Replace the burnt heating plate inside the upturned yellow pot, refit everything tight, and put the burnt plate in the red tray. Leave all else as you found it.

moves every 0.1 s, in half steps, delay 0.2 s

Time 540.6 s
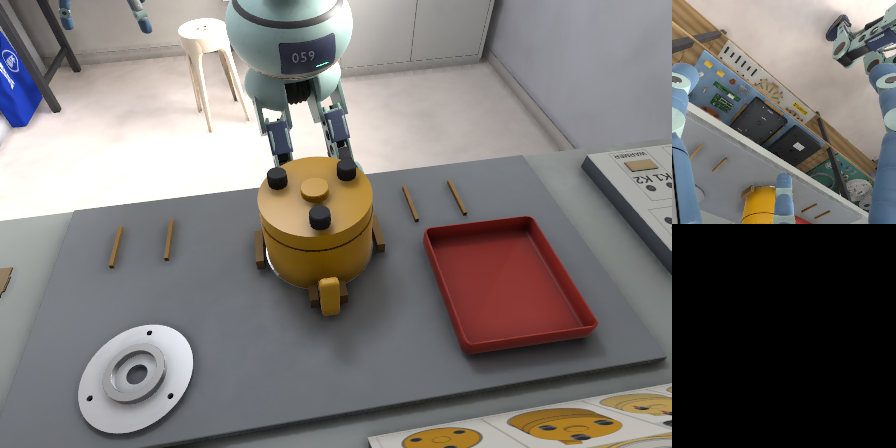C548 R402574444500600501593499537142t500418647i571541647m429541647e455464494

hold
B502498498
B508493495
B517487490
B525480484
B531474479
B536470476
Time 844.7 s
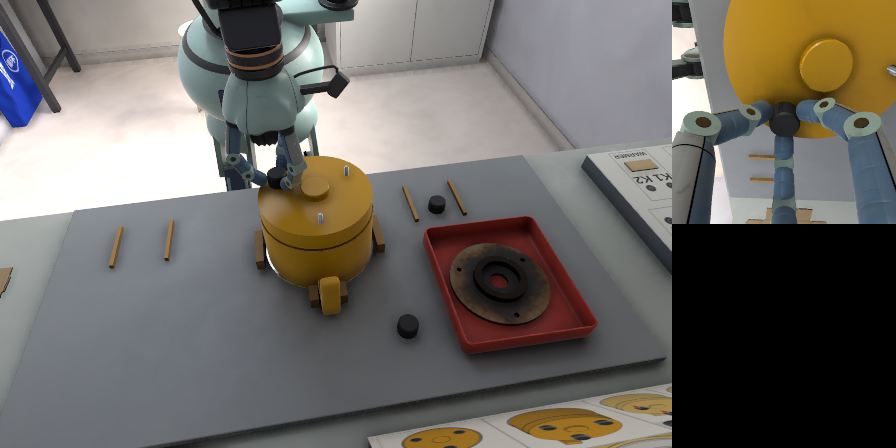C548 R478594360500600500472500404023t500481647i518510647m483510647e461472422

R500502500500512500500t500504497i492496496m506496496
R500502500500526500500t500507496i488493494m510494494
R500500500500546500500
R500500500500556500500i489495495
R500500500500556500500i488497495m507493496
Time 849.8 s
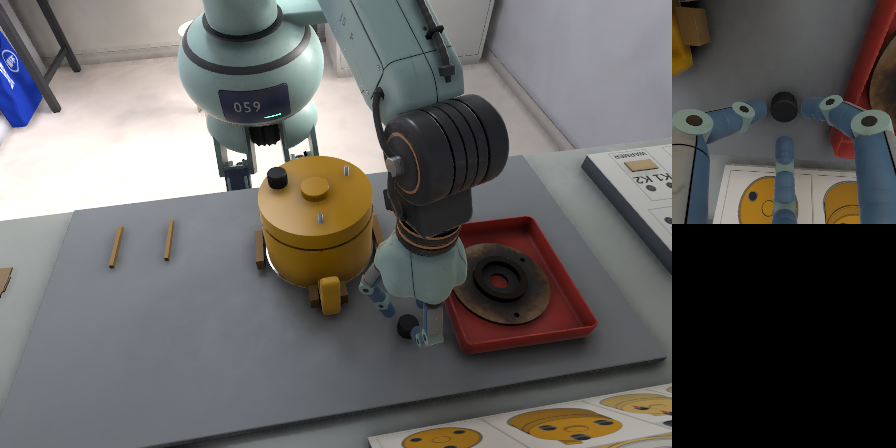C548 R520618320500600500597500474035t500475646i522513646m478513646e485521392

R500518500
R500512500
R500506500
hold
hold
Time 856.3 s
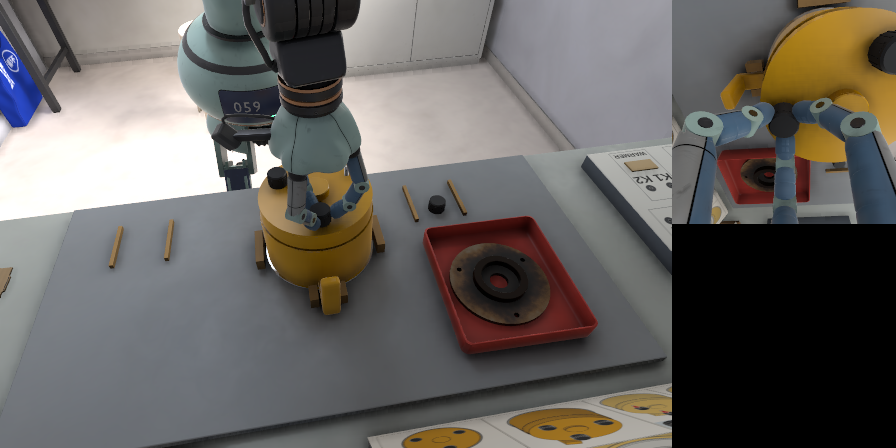C548 R493594342500600500571500571020t500482646i516507646m485510645e468483411

R500502500501616499500
R500502500501616499500
R500502500501616499500
R500502500500618500500
R500502500500616500500
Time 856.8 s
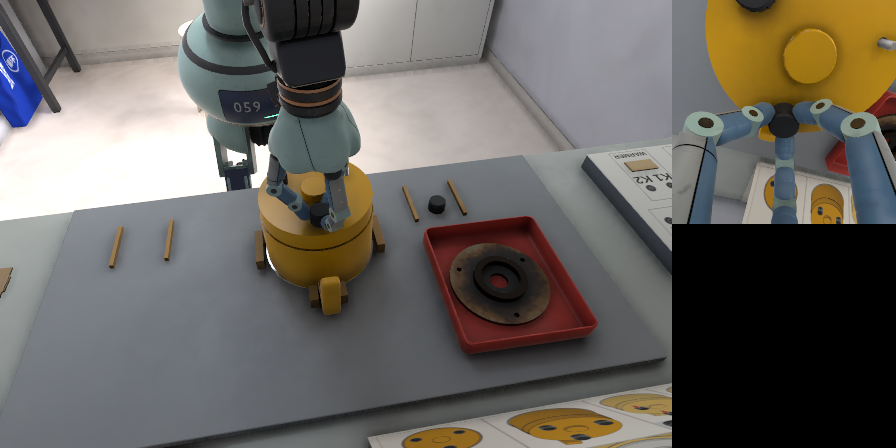C548 R493594342500600500594500467020t500482646i515508646m484510645e469483411

R500502500500618497500
R500502500500616497500
R500502500501618499500
R500502500501618499500
R500502500501616499500
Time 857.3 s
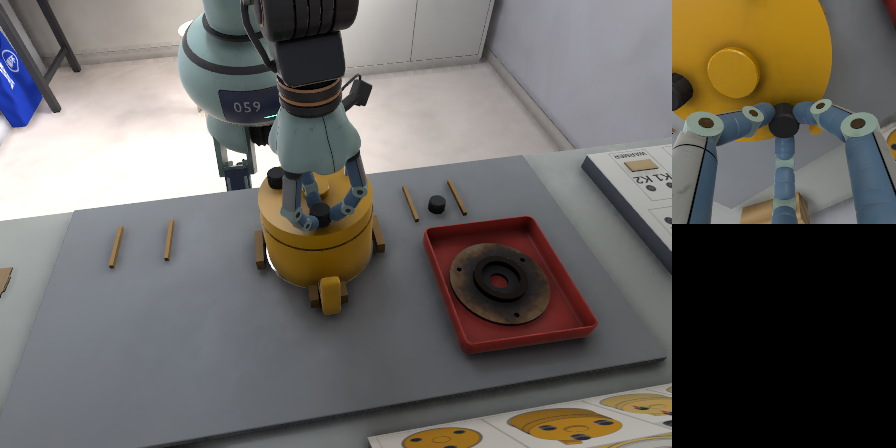C548 R493594342500600500512500401020t500483646i515508646m484510645e469483411

R500502500500616500500
R500502500500618500500t500510495m510491494
R500502500500616497500
R500502500500616497500
R500502500500618500500
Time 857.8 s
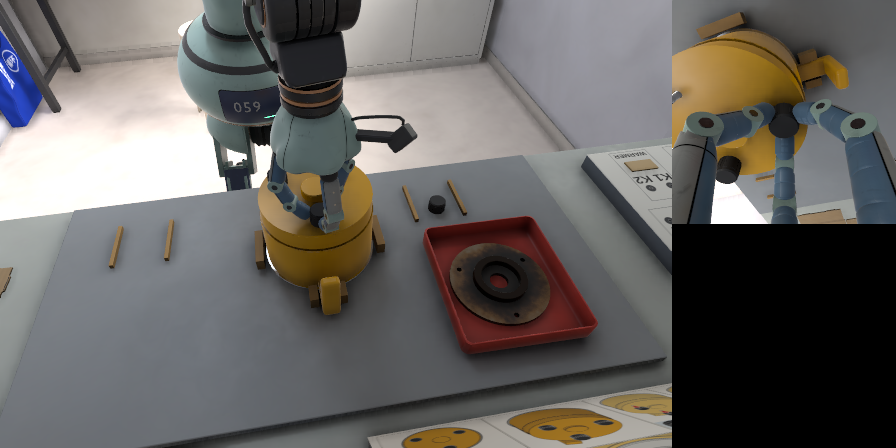C548 R493594342500600500423500436020t500483646i515509646m484510645e469483411

R500502500500618500500
R500502500501616499500
R500502500500616497500
R500502500500610500500
R500502500500598500500
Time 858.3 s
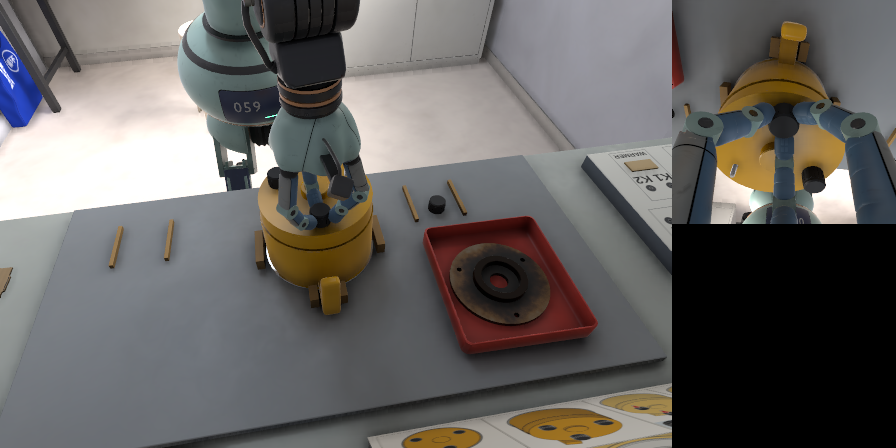C548 R493594342500600500409500541020t500482646i515509646m484510645e468483411

R500502500500558500500
hold
R501502499500502500500
hold
Rt500508497i491495496m508494497
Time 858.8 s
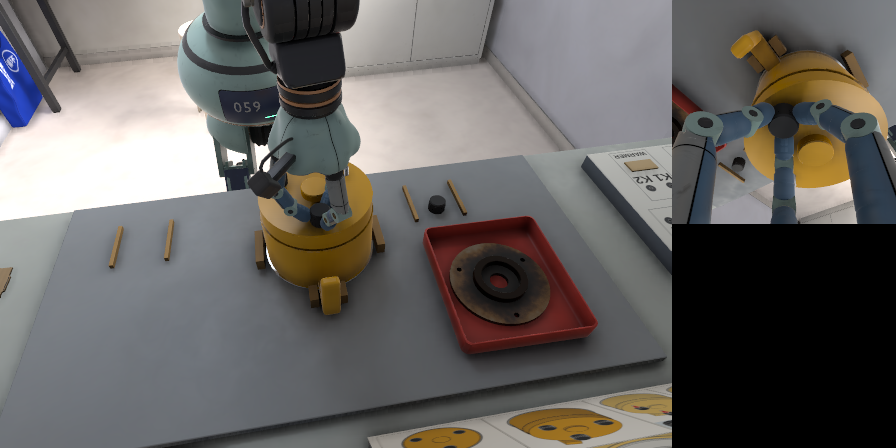C548 R493594342500600500446500584020t500482646i515509646m484509645e469483410

Rt500503499i497498499m503498499
R500502500500496500500t500499500i501500500m499500500
R500502500500492500500t500497500i503501500m497501500
R500502500500484500500
R500502500500454500500i501501500
R500500500500420500500m501500500
R500498500500402500500
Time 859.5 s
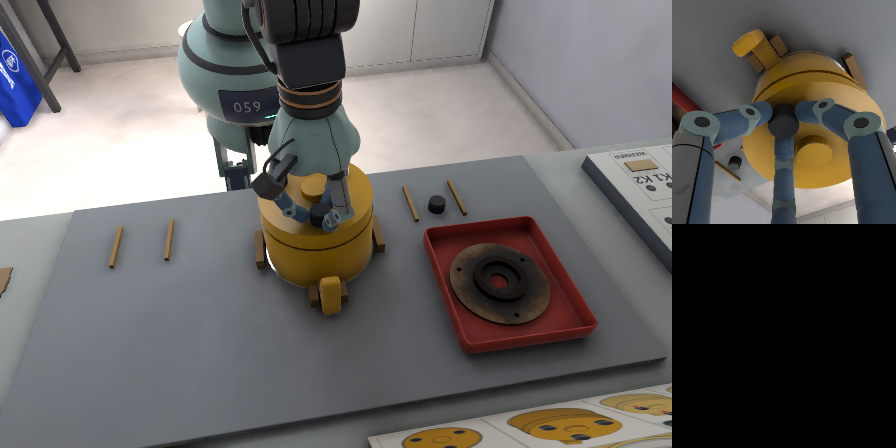C548 R493594342500600500437500578026t500479646i518510646m481511646e469483410

R500498500500394500500t500499500i502501500m501500500
R500500500499392501500
R500500500499392501500t500498500m499500500
R500498500500392500500m498501501
R500498500500390500500
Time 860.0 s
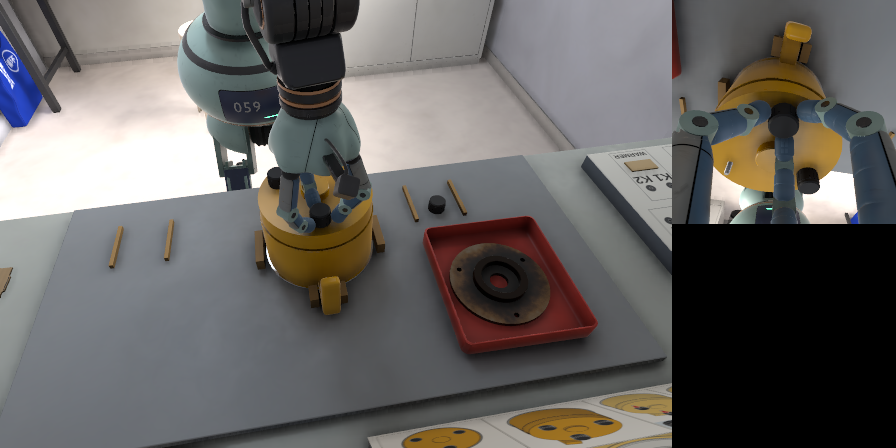C548 R493594342500600500401500483028t500478646i519511646m482511646e469483411

R499500501500390500500
R499500501500390500500
R500500500499392501500
R500500500499390501500
R500500500501390501500
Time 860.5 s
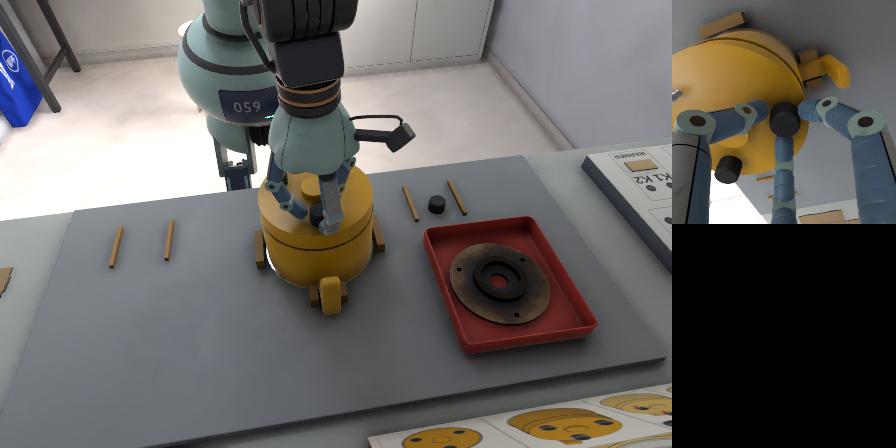C548 R493594342500600500456500410030t500477646i520511646m480512646e468483411

R500500500501390501500m499500500
R501500499500392500500
R500500500499392501500
R500500500499390501500
R500500500500390500500
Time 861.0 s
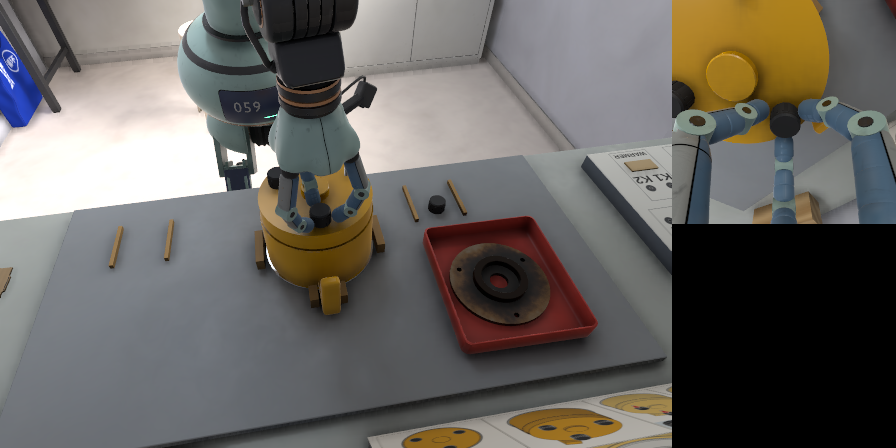C548 R493594342500600500564500423030t500477646i520511646m480512646e468483411

R500500500500392500500
R500500500499392501500
R500500500499390501500
R500500500500390503500
R500500500500390503500
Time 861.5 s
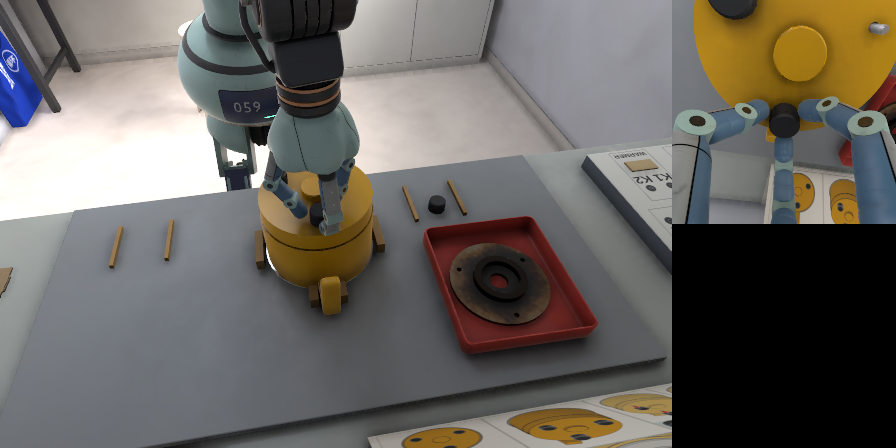C548 R493594342500600500600500506030t500477646i520511646m480512646e468483411

R500500500500390500500
R500500500500392500500
R500500500499392501500
R500500500499396501500
R500500500500408500500
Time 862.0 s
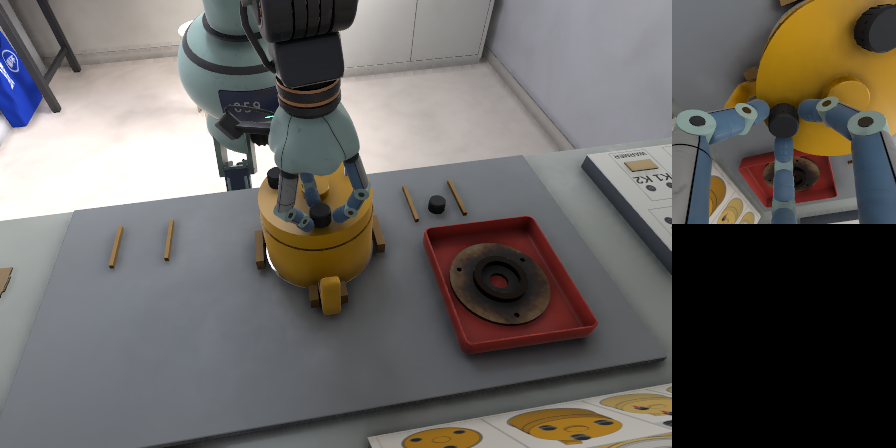C548 R493594342500600500545500589030t500477646i520511646m480512646e468483411

R500500500500446500500
R500500500500482500500
hold
hold
R500500500500502500500t500504500i496498500m504498500
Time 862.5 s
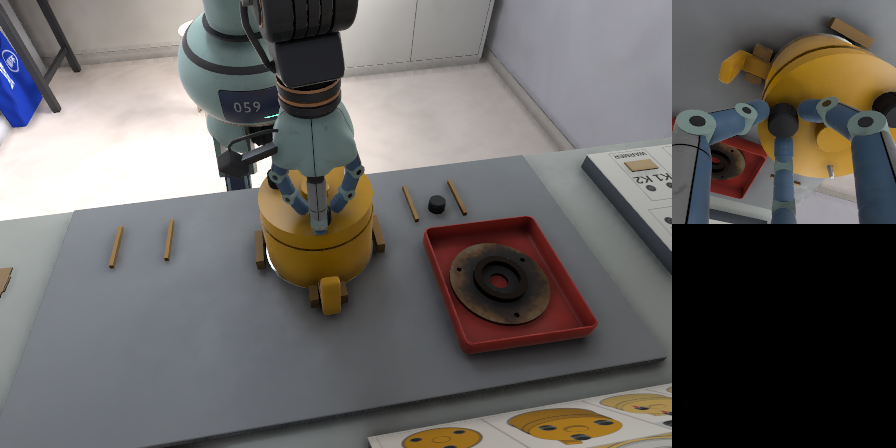C548 R493594342500600500492500600030t500477646i520511646m480512646e468483411

R500500500500504500500
Rm504498500
R500500500500504500500t500504500i496498500m504498500
R500502500500512500500t500499500i501500500m502499500
R500502500500524500500t500503499i495497498m505497498
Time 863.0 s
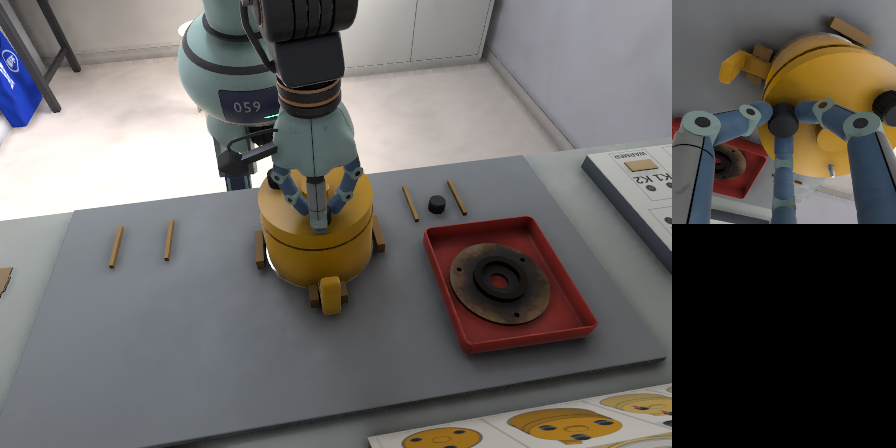C548 R493594342500600500495500600023t500481646i517510647m483510647e468483411

R500502500500554500500t500507497i490494495m510494495
R500500500500586500500t500509496i488494494m511493494
R500500500500604500500t500507497i490496495m509493495
R500500500500612500500t500508496i489495494m510492494
R500500500500616497500i488495494m511492493
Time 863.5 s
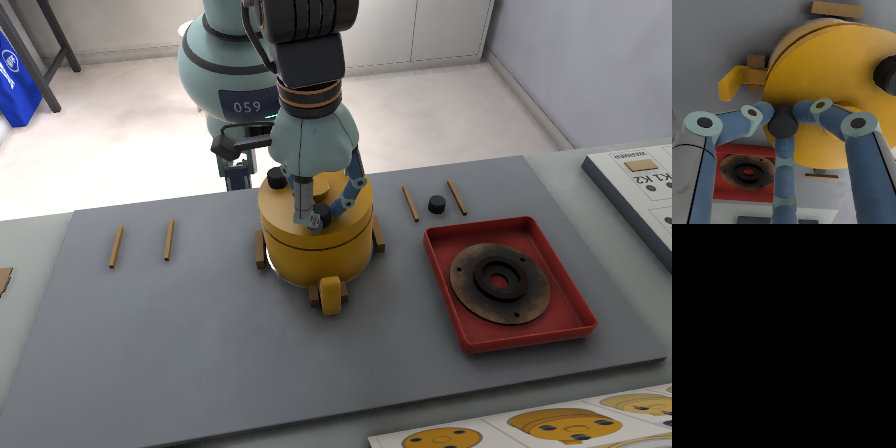C548 R493594342500600500553500585020t500482646i516508646m485510646e469483411

R499500499500618497500t500509496i487494494m512491493
R499498499500616500500
R499498499500618500500
R500500500501618499500
R499500501501616499500
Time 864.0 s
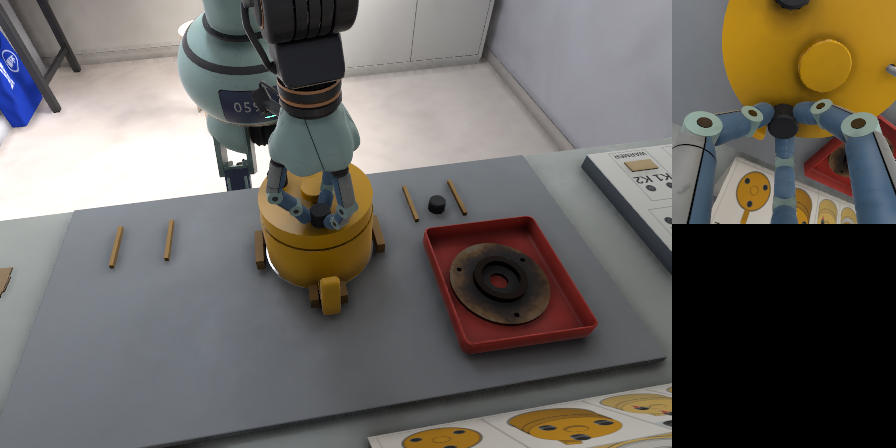C548 R493594342500600499600500501020t500482646i515509646m485510646e469483411

R497498500500616500500
R499498501500618500500
R499500501500618497500
R499500501500618497500
R499498501501616499500
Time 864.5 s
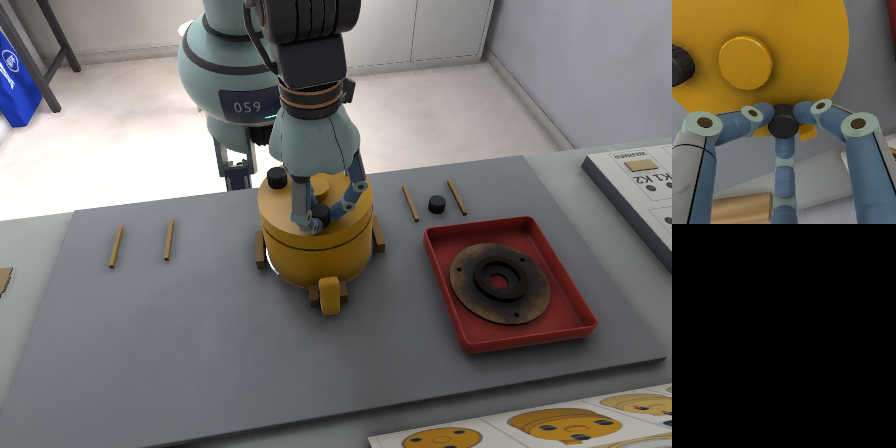C548 R493594342500600500545500411020t500482646i515509646m485510646e469483411

R499500501501618499500m511490493
R499500501500616500500
R500498503500618500500
R500500503501618499500
R500500503501618499500i486495493
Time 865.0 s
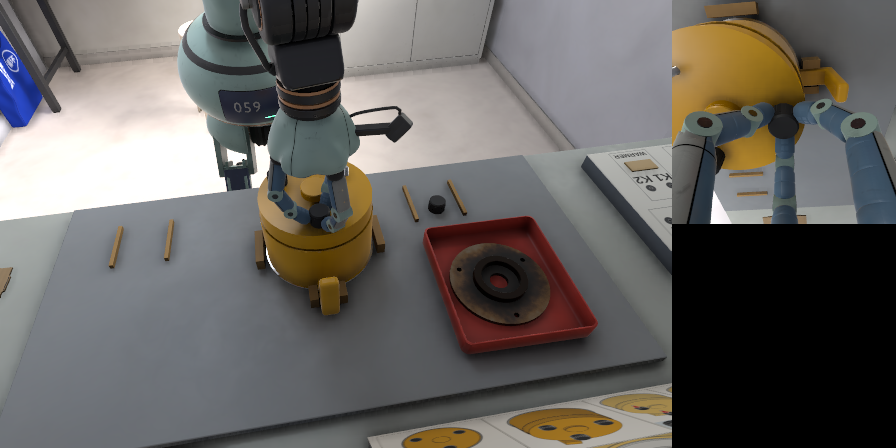C548 R493594342500600499431500428020t500482646i516509646m485510646e469483411

R500498503501618499500
R500500503500616500500
R500500503500618500500
R501498501501616499500
R501498501501610499500m510490494
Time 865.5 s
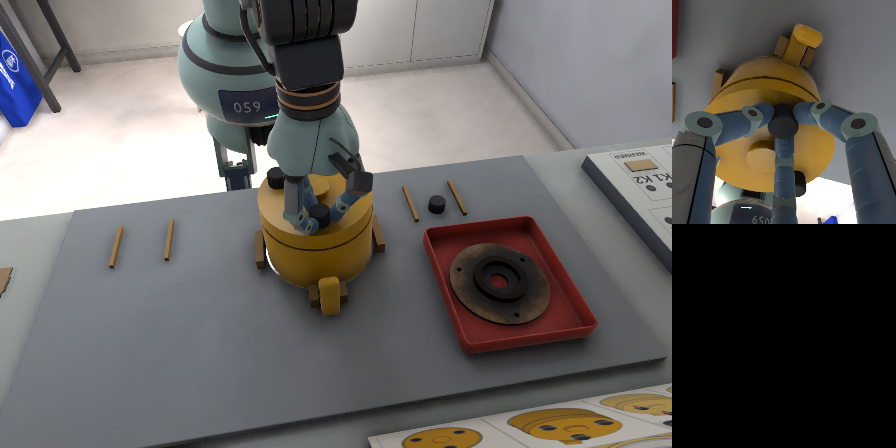C548 R493594342500600500402500520020t500482646i515509646m485509646e469483410

R501500501500596500500
R501498501500556500500
R501498501500518500500
hold
Rt500507497i490495495m509492495
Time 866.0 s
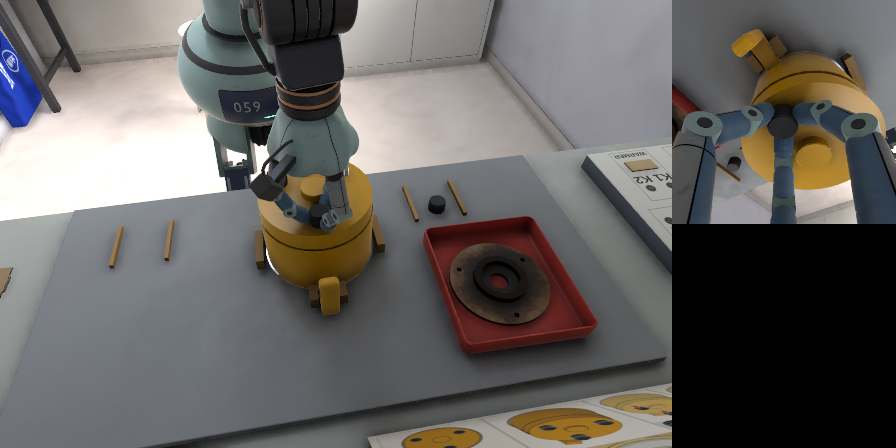C548 R493594342500600500445500584020t500482646i515509646m484509646e468483410

Rt500506497i492496496m507494496
Rt500502499i497499499m503498499
R501500501500498500500t500499500i501501500m499501500
R501500501500494500500t500497500i502502500m497502500
R501500501500484500500i502502500
R500500500500454500500
R500498500500422500500
